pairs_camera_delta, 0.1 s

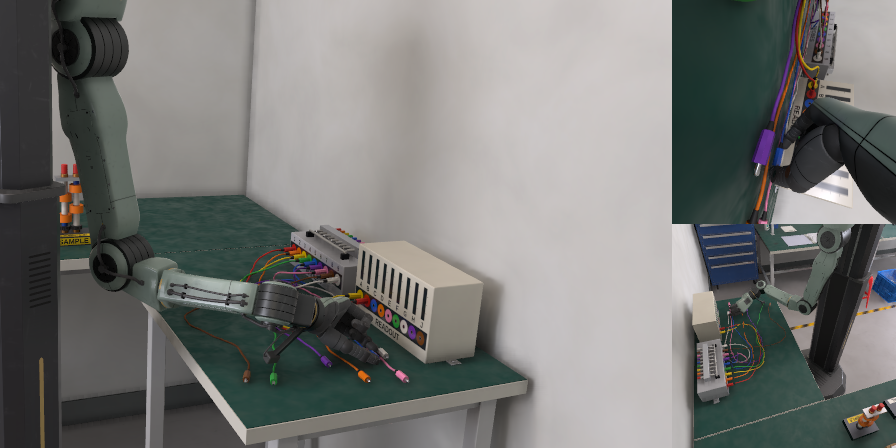R 68 250 1609, 80 57 17, 1 -30 95, 19, tips 19 30 149, 20 83 150, 8 53 90, -13 48 80. Base. Camera 663, 8 -96 -26

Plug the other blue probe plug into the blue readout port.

position x=+0 y=+3 z=+1 grip=+1 thumb thumb_x=+0 thumb_y=+0 thumb_z=+0 index index_x=+0 index_y=+0 index_z=+0 middle middle_x=+0 middle_y=+0 middle_z=-1 ring ring_x=+0 ring_y=+0 ring_z=+0 | base forward=+0 left=+0 turn_left=+0.0
